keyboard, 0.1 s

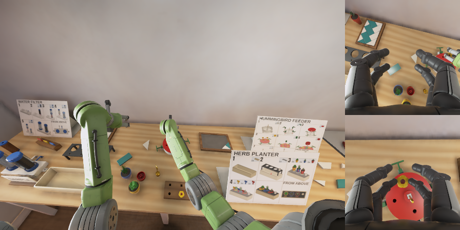R -14 637 576, 3 78 62, 100 -1 -4, 38, tips 18 -27 147, 18 27 146, -18 20 149, -18 -20 149. L -284 430 437, -12 77 63, 98 0 18, 54, tips 18 35 147, 18 -35 147, -18 -36 147, -18 36 147. Base. Camera 763, 0 65 76, 100 0 0

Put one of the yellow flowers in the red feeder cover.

R> f8 w1
